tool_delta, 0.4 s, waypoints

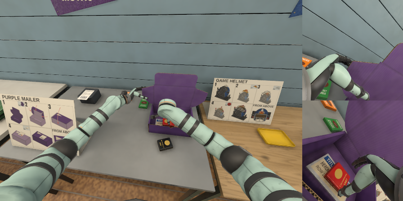R 99 523 422, 20 98 -2, 14 -1 99, 72, tips 13 -3 104, 18 81 105, 3 81 105. L -37 419 534, 98 18 6, 6 0 -100, 81, tips 13 10 103, 18 -89 104, 3 -90 105. Base. Head 9 35. Camera 598, -1 67 74, 100 2 0

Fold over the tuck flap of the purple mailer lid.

R475497413491505501509t500492499i500508499m500508500 L500500500t500500500i500500500m500500500 B500500500
